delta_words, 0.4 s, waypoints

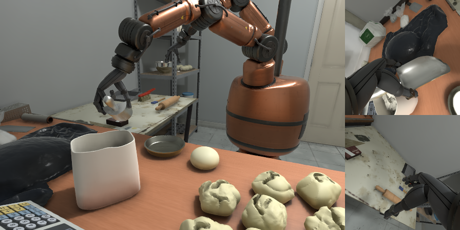R 1 63 1266, 0 100 0, -83 0 56, 81, tips 13 -10 103, 18 89 104, 3 90 105, -11 90 102. L -168 162 579, 18 98 5, 97 -18 19, 62, tips 12 -1 105, 20 -77 105, 5 -73 105, -9 -36 48. Camera 341, 0 30 95, 100 0 0

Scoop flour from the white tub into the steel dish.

R right 0 L right 13 up 61 near 68 tipnear 16 ccw 6 tipright 2 close 15t501481500i499511500m500511498r500499499
